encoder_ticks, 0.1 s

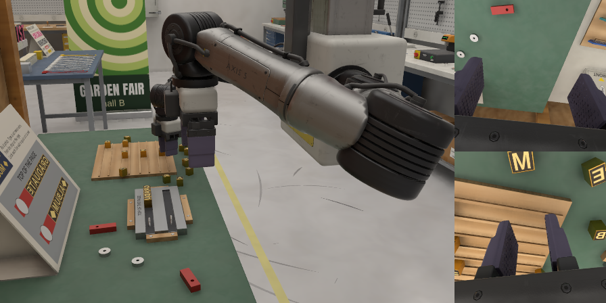R joints 85 75 -102 125 79 -77 30, 387 -360 67, 0 0 -100, -37 93 0, 33. L joints 107 70 -82 125 108 -106 57, 380 331 310, 0 0 -100, 0 100 0, 94. Torso joints 330. Base. Camera 464 1016 551, -18 -92 -34, -98 19 0
3014,2899,887,3468,2949,1170,2385,33,3262,2848,1110,3468,3282,847,2702,94,330,0,0,2048

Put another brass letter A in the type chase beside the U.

3000,2990,901,3444,2959,1177,2435,33,3262,2848,1110,3468,3282,847,2702,94,330,0,0,2048
